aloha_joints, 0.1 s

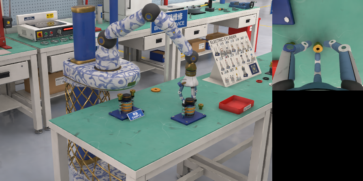R joints -11 53 24 97 -32 38 -98, 487 235 29, 0 -1 -100, -88 48 0, 39, tips 0 -27 146, 23 14 146, -24 14 146. Torso joints 579. Base. Camera 1772 -1375 848, -68 64 -35, 68 73 1
[-0.194, 0.917, 0.425, 1.690, -0.563, 0.666, -1.718, 0.27, 0.000, -0.027, 0.146, 0.023, 0.014, 0.146, -0.024, 0.014, 0.146, 0.579, 0.000, 0.000, 0.000]

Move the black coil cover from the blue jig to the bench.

[-0.189, 0.903, 0.432, 1.694, -0.558, 0.677, -1.722, 0.28, 0.000, -0.028, 0.146, 0.023, 0.014, 0.146, -0.024, 0.014, 0.146, 0.579, 0.000, 0.000, 0.000]
